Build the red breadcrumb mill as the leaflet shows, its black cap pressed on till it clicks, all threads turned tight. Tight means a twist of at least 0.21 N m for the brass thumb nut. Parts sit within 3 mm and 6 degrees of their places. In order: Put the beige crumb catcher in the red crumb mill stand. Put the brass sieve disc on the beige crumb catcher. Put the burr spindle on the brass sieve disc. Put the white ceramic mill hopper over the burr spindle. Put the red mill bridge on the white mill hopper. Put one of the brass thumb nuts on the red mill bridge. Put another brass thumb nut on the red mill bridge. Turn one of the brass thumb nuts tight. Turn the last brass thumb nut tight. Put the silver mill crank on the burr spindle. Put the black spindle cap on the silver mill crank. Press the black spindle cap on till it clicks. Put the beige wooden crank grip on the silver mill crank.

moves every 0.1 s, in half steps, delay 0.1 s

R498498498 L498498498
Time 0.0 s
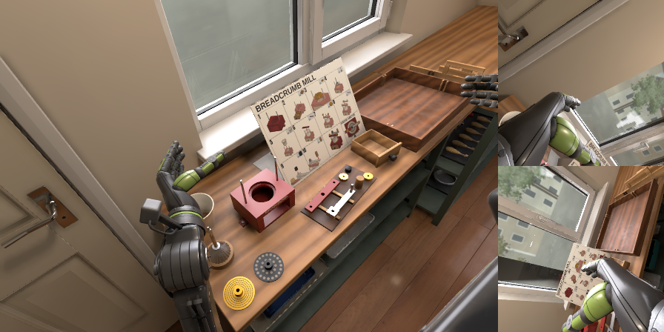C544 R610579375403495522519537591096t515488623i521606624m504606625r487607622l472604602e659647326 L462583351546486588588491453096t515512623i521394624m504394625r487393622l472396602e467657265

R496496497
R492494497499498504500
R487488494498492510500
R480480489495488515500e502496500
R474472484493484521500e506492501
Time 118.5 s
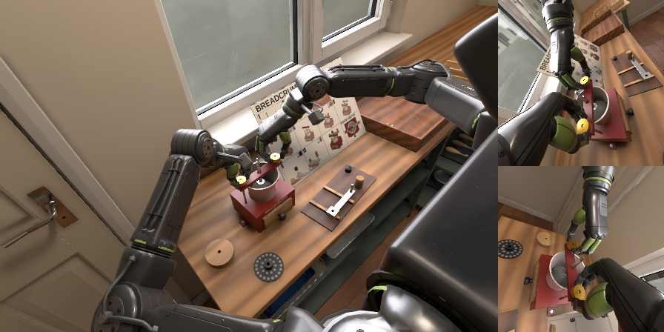C544 R501626391499600501400499495020t514528624i524564625m506563625r490541558l478541553e599592405 L477626371500600501450501414021t515472624i524435626m506436625r490459558l478459552e444601282

R502498498498552500500 L503496496500570502500r500499499l500499499
R502498498500556500500 L500498498500578500500
R501498496500564500500e470492499 L500496498500586500500
R501498496500574500500 L500496498500590502500r499499499
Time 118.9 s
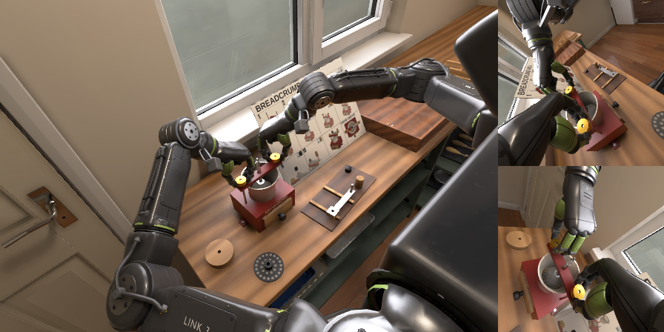C544 R501626391499600500406499534020t515528624i524564625m506563625r490542556l478542551e597591405 L477626371500600501413501450021t515472624i524435626m506436625r490458556l478458551e448600291

R501496496500582500500 L500496498502590502500
R500496498500564500500 L500496498502566500500
L501496496500530500500
R501496496500506498500 Lt499487497i499506498
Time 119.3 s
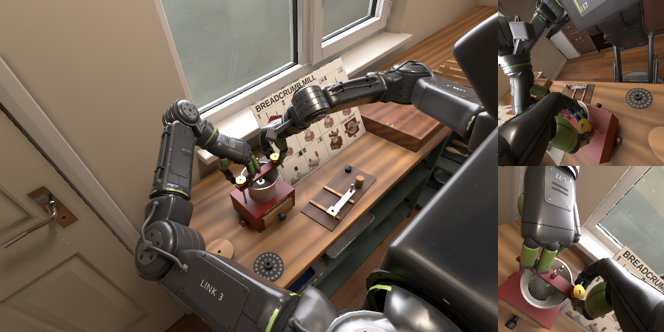C544 R501626391498600500436499577020t515528624i524564625m505563625r490542556l478542551e587590403 L478627371501600501400501509021t516472624i524435626m506437625r490457556l478458551e455596305

Lt499489497i499505498m500505498
R500496498500500500500
hold
hold
L499494496
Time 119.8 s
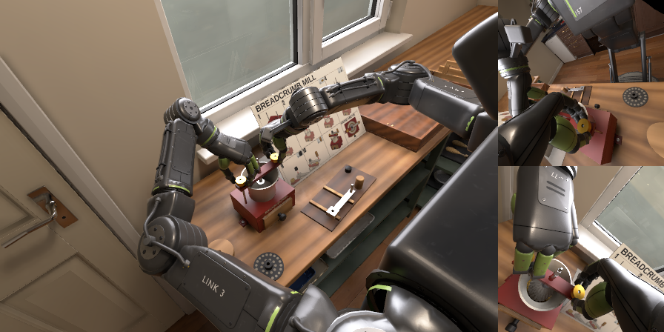C544 R501626391499600500438499579020t515528624i524564625m505563625r490542556l478542551e586590403 L478627371500600501401500512021t515472624i524435625m506436625r490457556l478458551e456595306

hold
hold
R501498496500498500500t501511498i499495499m501496499r500501500 L499494496500498500500t500492498i499504499m500505499
R501498496500490500500t500503500i500498500m500499500 L501494496500488500500t500498500i500501500m500501500
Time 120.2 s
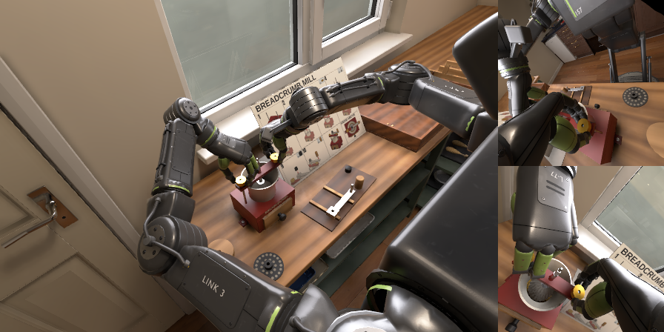C544 R501626391499600500438499579020t515528624i524564625m505563625r490542556l478542551e586590403 L477626371500600501401500512021t515472624i524435625m506436625r490457556l478458551e455595306

R501498496500454500500t500499500i500501500m500501500r500499500 L501496496500454502500t500501500i500499500m500499500e476506462
R501500496500416498500t500497500i500503500m499503500r500499500 L500498498502418502500t500503500i500497500m500497500
R501500496500402500500t500495500i500506500m500506500 L501498496502402500500t501505500i500495500m500494500r500500501
R502498498500402502500t500495500m500506500r500498503l500499501e546492505 L501500496500402498500t501505500i500495500m500495499r500501502l500501501
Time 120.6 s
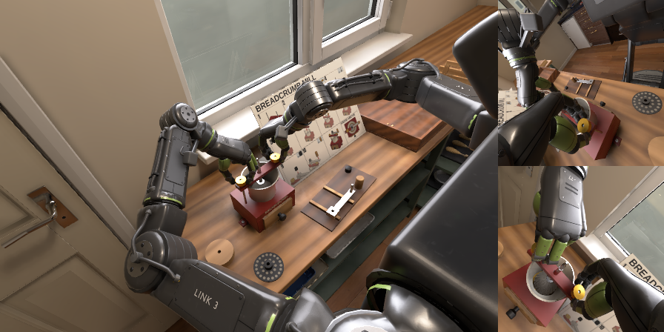C544 R501626390500600500416500554024t515526625i524565625m505566625r490541556l478542551e593590404 L477626371499600501402499478025t514473625i524433625m506434626r490457556l478458551e451597298

R502498500500406502500t500498500m501504500r500499506l501498505 L500500498502404498500t501503500i500498500r500502506l500502503
R500498500500410502500r500499505l500498504 L502498498502408498500t500501500r500501504l501502506
R500498500500410500500l500500504 L502498498500410498500r500501506l501501503
R500498500500406500500r500501504l500499504 L502498498500408498500r500501505l501502503
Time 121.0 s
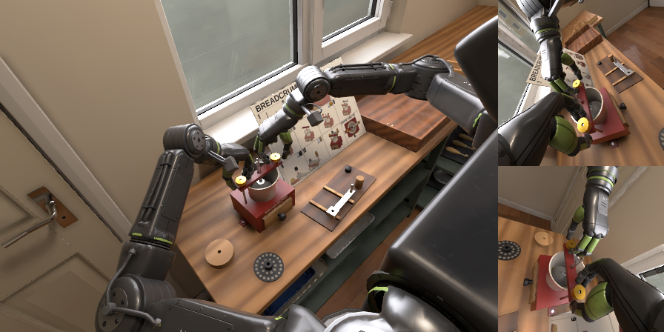C544 R501626390499600500401499486033t515522625i524570625m506571625r490540561l478540555e599590405 L477626371499600501441500419034t515478625i524429625m506429625r490459560l478460554e444600283

R502498498500404500500l501499504 L502498498500406498500l501501503e501506496
R503498496500400500500 L502498498502400500500
R501498496500396500500r500500502 L502498500502396500500r500500501
R500498498500396500500e401476474 L502498500500396500500l500500501
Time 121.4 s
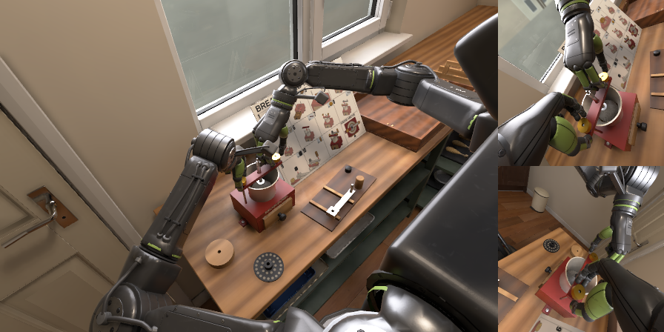C544 R501626391500600500435500424033t515523625i524570625m506571625r490541565l479539559e587592403 L477626371500600501509501400034t515478625i524429625m506429625r490460565l479461558e444601282

R502496498500418500500t500506500i499494500m500489500 L500496500500416500500t500489500i500510500m500510500l500500501
R502496500502462502500 L500496498500460500500t500496499i500502500m500501500
R502498498502492500500t500506500i500494500m500494500 L502498498500492500500t500497500i500503500m500502500
R504498499500504500500t500501500i500494500 L502498498500504502500i500501500m500505500
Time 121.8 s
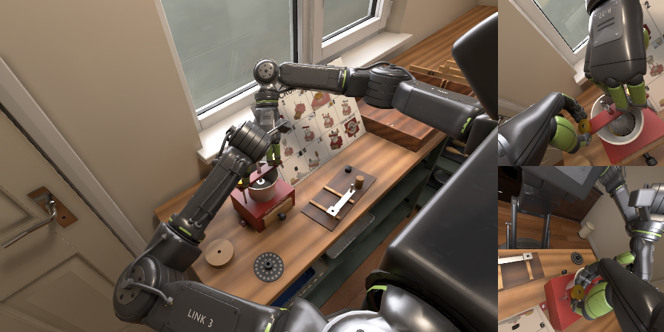C544 R501626390499600500486499401023t515526625i524566626m506564626r490540566l479539559e573589399 L477626371500600502561501421024t515474625i524435626m506434625r490460566l479461559e448601291

R502498498500520500500t501506498i500498499m500496498 L502498498498520502500t501500500i500501500m500505500
R502500500500548500500t501512496i499496498m500493497r500500497l500501498 L502500498498548500500m500505500
R502500500500572500500t502516496i499495498m500492497l501500497 L502500498500566500500t500495499i499503499m500501499
R504498499500584500500t503515496i499494498r500500497l501500497e575500522 L503498496500570500500t500488497i499506498m500503498r500499498l500499499
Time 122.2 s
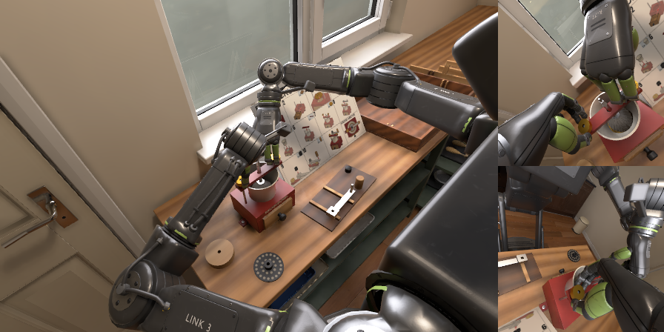C544 R501626390499600500469500405021t514527624i524564625m506562625r490540565l479539559e577590401 L477626371500600501546501411024t516474625i524434626m506436626r490460566l479461559e447601288

R505498497500586500500r500500497l501500498 L502498498500566500500t500483496i499508498m500505498r500500497l501500497
R505498497500584500500r500500497l500500498 L502496498500560500500t499489498i500505499m500504499l501499497
R503498496500578500500m499492497r500500497l500500498 L502496498500554500500r500500497
R503498496500568502500 L502498498500552500500m500504498r500500497l501500498
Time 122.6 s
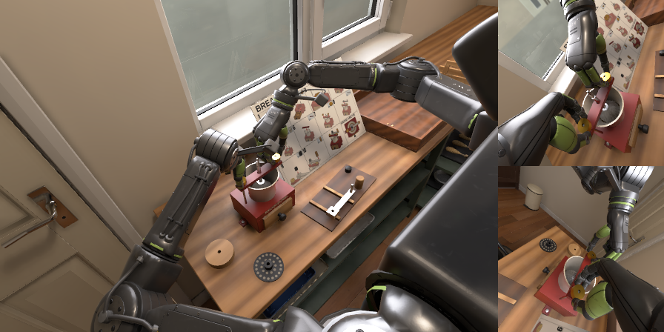C544 R501626391500600500419500441020t514528624i524564625m507562625r490540561l479539555e593590405 L477626371500600501498501400021t516472624i524435625m507436625r490460563l479461557e444601281

R503498496500558502500t504514496r500501497l500501498 L502498498500552500500l500500498
R503498496500554500500 L502498498500552500500t500490497i499505499r500500497l500500498
R503498496500552500500 L502498498500552500500
R503498496500552500500i499493498r500501498l500501498 L502498498500554500500r500499497l500499498
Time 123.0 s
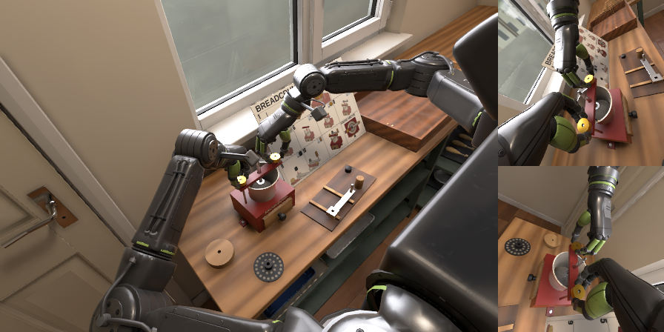C544 R501626391499600500401499483020t514528624i524564625m506562625r490541558l479540553e599587405 L477626371500600501460501408022t515472625i524435625m507436625r490460560l479460554e444601281

R501496496500552500500e494486501 L503496496500560500500
R501496496500552500500 L503496496502570500500e512490538
R501496496502556500500r499501499l500501499 L503496496502578502500r500499499l500499498
R501496496502562500500 L502496498500584502500
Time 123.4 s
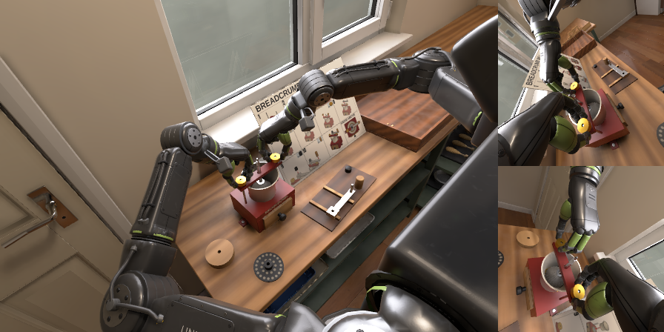C544 R501626391499600499402499522020t515528624i524564625m506562625r490542556l478541551e599585406 L477626371500600501424501435022t515472624i524435626m507435625r490459558l478459552e446600287

R501496496500570500500 L500496498500588502500
R501496496500580500500 L501496496500590500500r500499499
R501496496502570500500 L501496496500572500500
R499496496502538500500 L501496496500538500500
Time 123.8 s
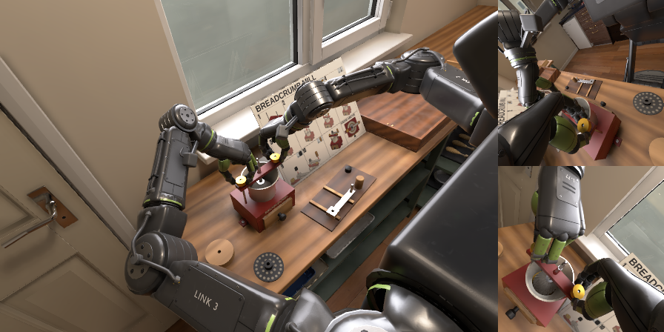C544 R502626391499600499426500568020t515528624i524564625m506562625r490542556l478542551e591584405 L477626371500600501400500495022t515472624i524435626m507435625r490458557l478458551e453596301

hold
hold
R499496496500498498500t503512497i499495499m500495498 L501496496500498502500t500491498r500499500
R499496496500488498500t501504499i500498499m500498499 L501496496500488502500t500497499i500502499m500502499
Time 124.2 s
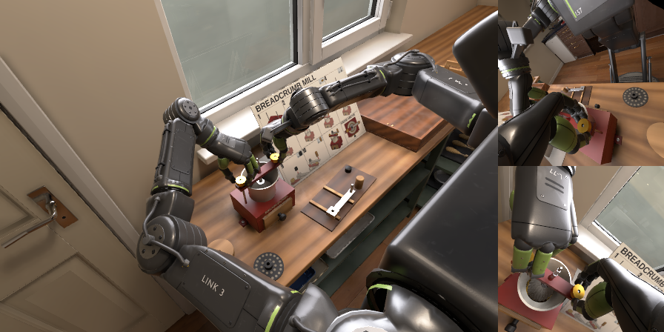C544 R502626391498600500439499579020t515528624i524564625m506562625r490542556l478542551e587584404 L477626371501600501401501512022t515472624i524435626m507435625r490458556l478458551e455595306

R499496496500454500500t500499500i500501500m500501500e537496508 L501496496502452502500t500501500i500499500m500499500r500501500
R501498496500418500500t500497500i500503500m500503500 L501498496502418500500t500503500i500497500m500497500r500501500e460520433
R501498494500406500500t500496500i500505500m500505500 L501498496502406498500t501504500i500495500m500495500
R501498496500408502500t500495500i500505500m500509500r500498503l500499501 L498498498502408498500t500504500i500495500
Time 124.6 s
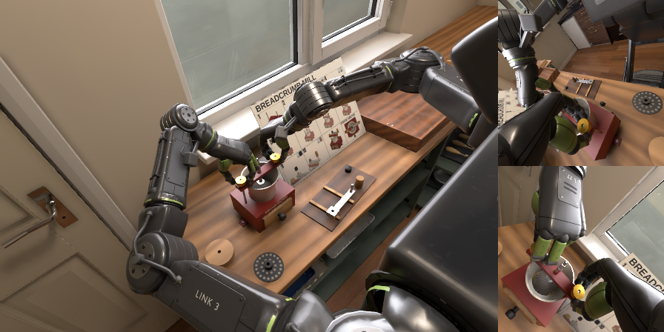C544 R502626391500600500416500554024t515526624i524566625m506564626r490542556l478542551e594583405 L477626371499600501402499479025t514474624i524434625m507433625r490458556l478458551e450598298

R500502498500410502500t500498500m501508499r500498506l501498505e524502502 L500502498500410498500i500496500r500500501l500501501
R502498502500412500500i500501500m501505499r500499505l500498504 L502498498500412498500t500501500r500502503l501503503
R502496500500414500500m501500500r500500503l501498506 L502498498500414498500r500501506l500501504
R500496498500412502500r500500502 L500496498500412500500l500501503
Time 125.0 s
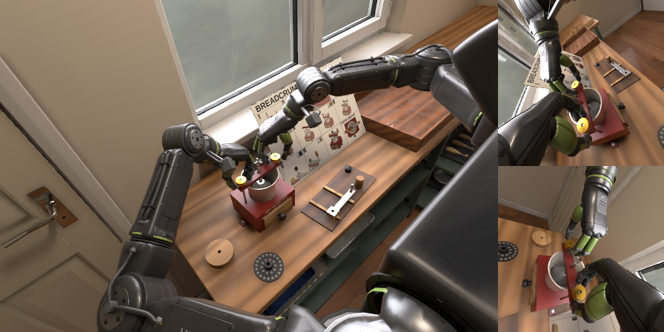C544 R501626390500600500401500490034t515523624i524571625m506573625r490541561l478540554e600584406 L477626371500600501438500422033t514478624i524429625m507430625r491459557l478460552e445601284

R502500498500410500500r500500502l501500504 L500500498500410500500r500500503l500500505
R502500498500404500500r500500502 L502498500502406500500i500501500r500500502e507508509
R500498498500398500500r500500502 L502498498500400498500r500500502l501500504
R500498498500396500500r500500502 L502496500500396498500
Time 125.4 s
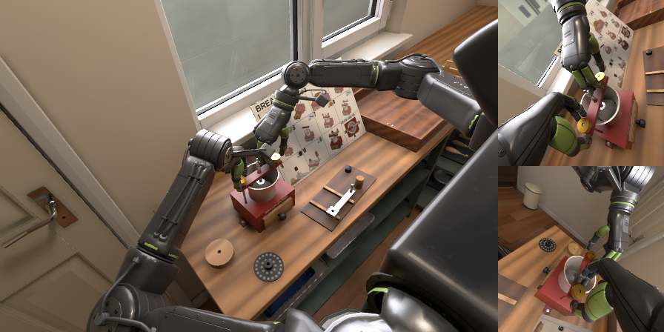C544 R501626391499600500430500429033t515523624i524571625m507571625r490541563l479539559e590588404 L477626371499600501501501400033t514478624i524429625m507430625r491460563l478461557e444600281

R503500496500404500500t500505500i500495500m500494500r500500502e407486471 L500498500500402500500t501494500i500506500m500506500r500500503
R503496496502442500500t500501500i500499500m499499500 L500496498502442502500t501489500m500510500
R502496498502484500500t500506499i499498500m499497499r500500499l500500499 Lt500493500i500506500m500505500
Rt500499500i500496500m500495500r500500501l500499500 L502498498498502500500t500501500i500506500m500505500
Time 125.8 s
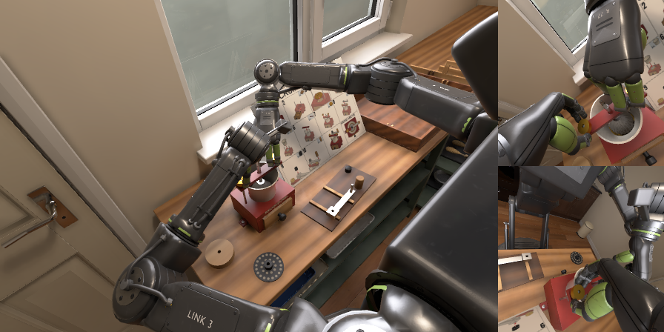C544 R501626390499600500486499401028t515525624i524568625m507568625r490541566l479539560e573586400 L477626371500600502560501420025t515474625i524434626m507435625r491460566l479461559e448601291

R502498498500510500500i500496500m500496500r500500501 L502498500498510500500t500496499i499502500m499502499
R500498498500536500500i500496500m500496500 L500500498498536500500t501489497i499504498m499505498r499500498l500500498
R502500498502564500500i500496500m500496500 L502500498500562500500t501487497r500500497
R504498499502580500500t500501500i499500500m500499500e577500523 L502498498500570500500r500500497l501500497
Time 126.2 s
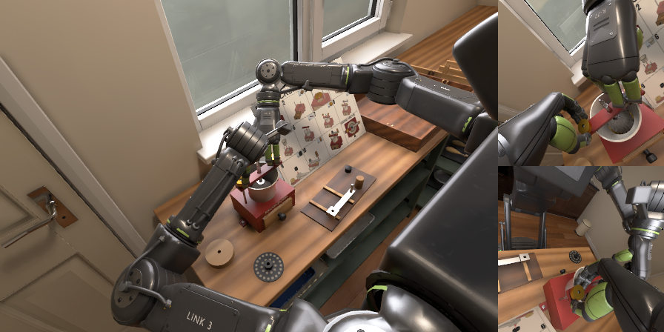C544 R501626390499600500474499403025t515524624i524565625m506564625r490540566l478539560e576587401 L477626371500600501550501414021t515473625i524436626m506438625r490460566l479461559e447601289

R502498500500586500500t501507499i499498499m500497499r500500499l501501499 L502498498500568500500i499505499r500500497
R502498502500586502500t501512497i499496498m500495497r500500497l501500497 L502498498500562500500t500491498r500500497l501499498
R502498500500580502500t501514497i500494498m500494497l501500497 L502498498500556500500t500490497i499507498m500505498r500500497l500500498
R502498498500570502500r500500497l501500497e546480505 L502498498500552500500
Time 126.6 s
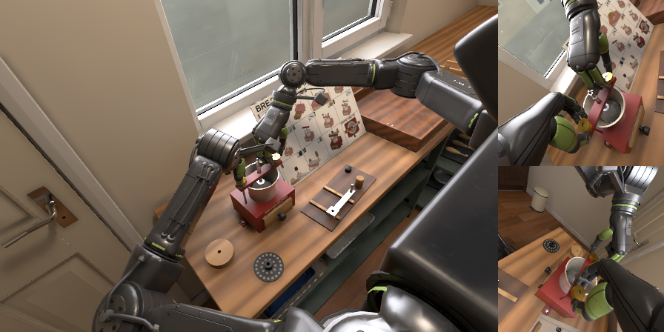C544 R501626390499600500423500437022t514526624i523564625m506563625r490540565l479539558e592586405 L477626371500600501502501400020t515471624i524435625m506437625r490460562l479460556e444601281

R502496498500562500500t502508499i499495499m500496499r500500497l501501497 L502498498502550500500t500491498i499506499r500500497l500500498
R502496498500556500500m499495498 L503498496502550500500
R502498498500552502500m499495499r500500497l500500498 L503496496500552500500m500504499r500499497l500499498
R502498498500550500500l500500498 L503498496498554502500t500490497i499506498l500499498
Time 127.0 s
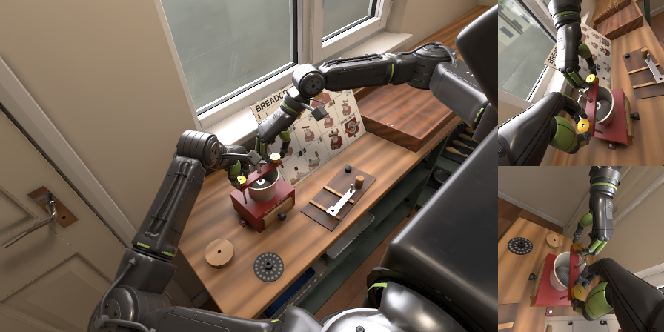C544 R501626391499600500402499480021t514527624i524564625m506563625r490540561l479540555e600582406 L477626371500600502464502407020t515472624i523435626m506437625r491460559l479460553e444600280

R502496498500550500500t502508498r500501497l500500498e498482500 L503498496500558502500t500489497i499507498m500506498
R502498498500552500500r500501497l500501498 L503498496500566500500t500487496r499499499l500499499
R502498498500554500500 L503496496500574500500i499508497m500507497
R502496498500560500500 L503496496500582502500t501488497i499507498m500506498r499499499l500499499
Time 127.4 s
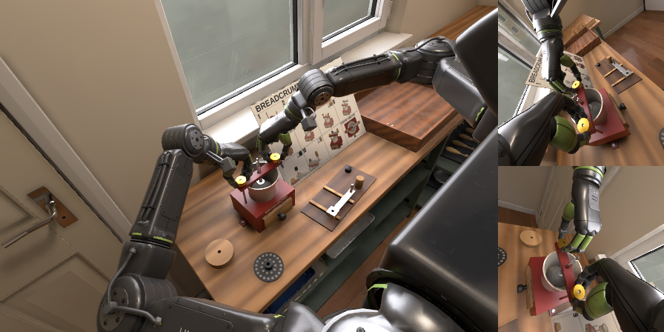C544 R501626391499600500402499518021t515527624i523564625m506563625r490541558l479540552e600579406 L477626371500600501428501431020t514471624i523435626m506437625r490459557l479459552e446600286

R502496498500568500500r500501499l500501499 L501496496500588502500t501487497i499508498m500507497r500498499
R500496498500576500500e448488494 L501496496500590502500
R501496496500578500500 L501496496500584502500
R501496496500552500500m500497498r499501499l500501500 L501496496500552502500
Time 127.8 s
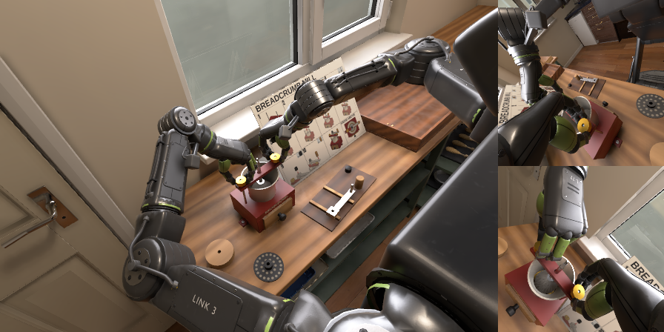C544 R501626391499600500422499563021t515527624i523564625m506562625r490542557l478541551e592577405 L477626371500600501401501488020t514471624i523435625m506437625r490457556l478458551e452597300

hold
hold
L499496496500500500500
hold
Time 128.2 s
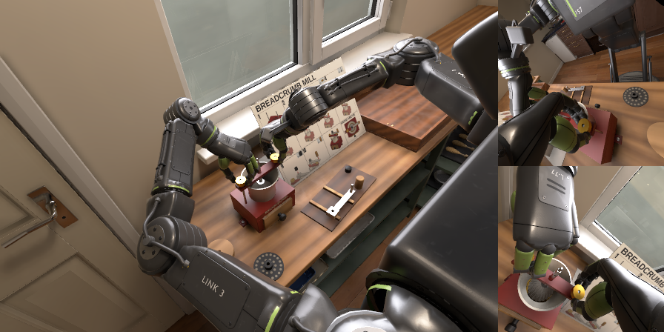C544 R501626391499600500439499579021t515527624i523564625m506563625r489543556l478542551e587577404 L477626371500600501401500512020t514471624i523435625m506437625r490457556l478458551e455595306

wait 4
R501494496
hold
hold
R501496496500498500500t500507499i499495499m500497500 L501496494500498502500t501490497i500506498m500505498
R501496496500490500500t500502500i500498500m500499500 L501496496500488502500t500497499i500502499m500502499
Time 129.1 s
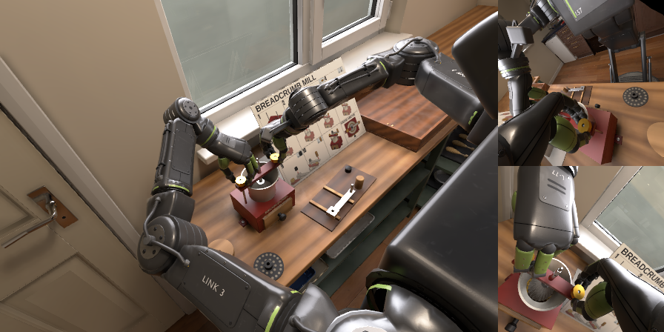C544 R501626391499600500438500579021t515527624i523564625m506563625r489543556l478542551e587577404 L477626371501600501401500512020t514471624i523435626m506437625r490457556l478458551e456595306

R501496496500454500500t500499500i500501500m500501500 L499498496500452500500t500501500i500499500m500499500e476510462
R501498496500418500500t500497500i500503500m500504500 L499498496502416500500t500503500i499496500m500497500
R501498496500408500500t500495500i500505500m500505500e560506508 L501498496502408500500t501505500i499495500m500495500
R501500496500410500500t500497500 L501498496500410498500t502505500i500494500m500494500r500502504l500502504
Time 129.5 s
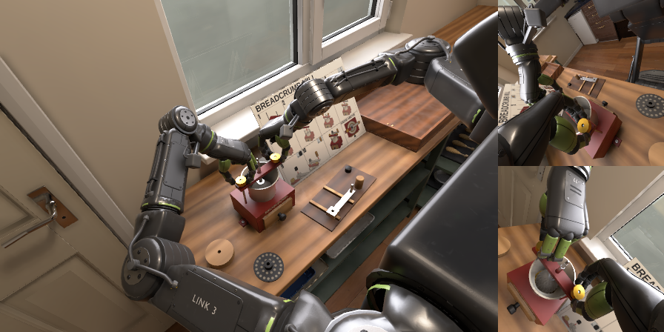C544 R501626390500600500412500547026t515525624i523567626m506566625r489543556l478542551e594578405 L477626371499600501404500470026t513474624i523433625m506434625r490457556l478458551e451597298

R502500500500416502500 L500498498500414498500t501503500i501497500m500495500l500501503
R502500502500420502500i500501500m500502500r500498503l500500502e510506502 L500500500502418498500m500498500r500502507l501502506e487506469
R502498500500420500500i500501500m500502500r500498506l501498505 L502500498502420500500r500500504l501501503e483496457
R500496498500416500500m501502500r501498506l501497505e474540498 L503498496502416500500r500500504l500500503
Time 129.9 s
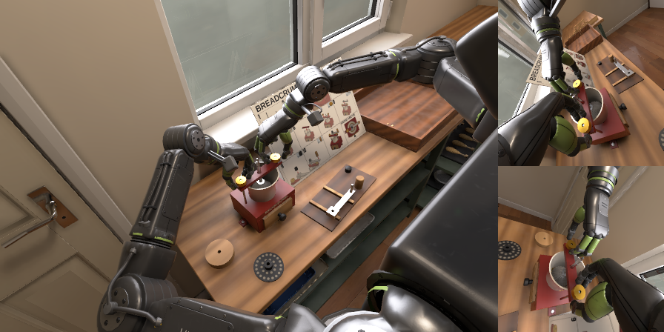C544 R501626390499600500401499486032t515523624i524570626m506569625r490541558l478542552e600579406 L477626371500600500441500419034t515478624i524429625m506429625r490459562l478460556e445600285

R501498496500414500500r500500502l501498505e454558495 L503496496502416498500t500499500l500500502e497508483
R503500496500408500500r500500502l500500503 L502498498500410498500r500500502
R502500498500402500500r500500502l500500502 L500500500500402498500
R500498498500398500500l500500502 L500496500500398500500r500501501l500500501
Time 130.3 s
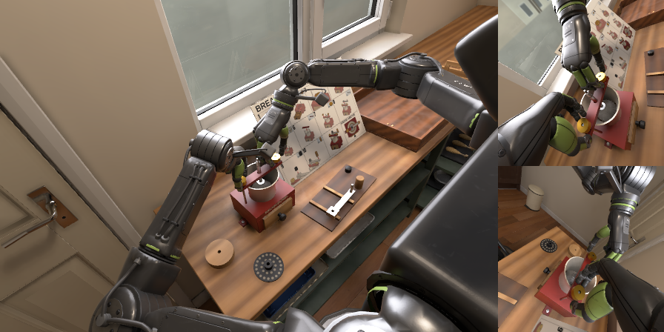C544 R501626390499600500431500428033t515523624i524570626m507570625r490540563l478540558e591587405 L477626371500600501503501400033t515477624i524429625m506429625r490459565l478460558e444601280

R500498498500396500500t500501500i500498500m500499500r500500503e400488470 L502496498500396500500t500499500i500501500m500501500r500501501
R502496498502426500500t500511500i500494500m500495500 L502496498502426500500t500490500i500511500m500511500l501500501
R502496498i500494500 Lt500495499i499502499m500502499
R502498498502498500500t501500500i500494500m500495500 L502498498t500496500i500504500m500504500
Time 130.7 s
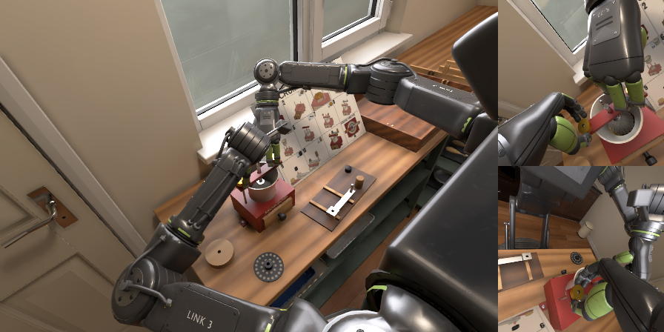C544 R501625390499600500486500401026t515526625i524567626m507568625r490540566l478539559e573586400 L477626371500600502560501420024t515473625i524434626m506435626r490460566l479461559e448601291

R503498496500504500500i500495500m500495500 L502498498498504502500t501497499i500502499m500501499
R503500496500524500500t501502499i500498499m500497500 L500498498498524500500t501491498i500506499m500505499r500500499l500500499
R502500498502554500500t501511498i500498499m500499499r500500499e554502519 L500500500498554500500t502486496i499508498m500507498r500500497l500500497
R502500500502576500500t501517496i499496498m500498498r500500497l501500498 L502498498500568500500t501485496i498508498
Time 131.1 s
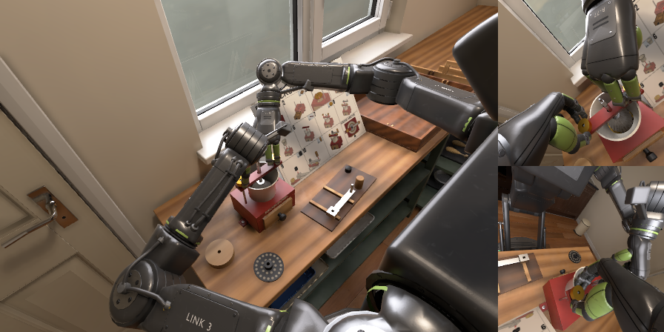C544 R501626390499600500473500404023t515525625i524563626m507563626r490540566l478539559e575587400 L477626371500600501549501413021t515472624i524435625m506436625r490460565l479461559e448601290

R502498500500586500500t501519495i499494498m499495497 L502498498500570500500r500500497l501500497
R500498498498584502500t501512497i499495499m499495498r500500497l501500497e568492515 L502498498500564500500t500486496i499508498r500500497
R500498498500580502500r500500497 L502498498502558500500l500500498
R500498498500574500500l501500498 L502498498500554500500r500500497l500500498
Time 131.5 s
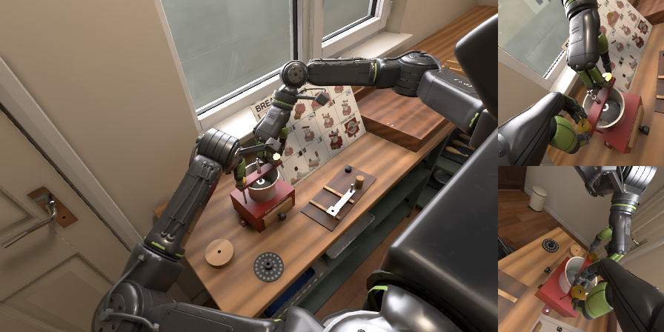C544 R501626390499600500422499437021t514528624i524563625m506565625r490540563l479540557e591586405 L477626371500600501501501400020t515471624i524435625m506437625r490460561l479460555e444601282

R500498498500566500500r500500497l500500498 L502498498500552500500
R500498498500558502500 L502498498500550500500r500499497l500499498
R500498498500554502500t502512497r500501497l500500498 L500498498500550500500
R500498498498552500500e506480501 L500498498500554500500
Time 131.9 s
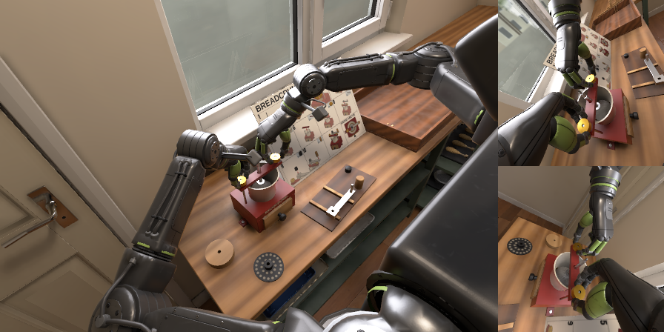C544 R501626390499600500402499481021t514528624i524563626m506565625r490540559l479540554e599582406 L477626371500600501463501407020t514471624i524435625m506437625r490460558l479460553e444601280

R500496500500550500500r500501498l500501498 L503498496500556500500r499499499l500499499
R500498500500550500500 L503498496500562502500
R500498498500554500500 L501498496500570502500
R502496498500558500500t502513497i499495498m500494498r500501499l500501499 L500498498500578500500t502487497r500499499l500499499
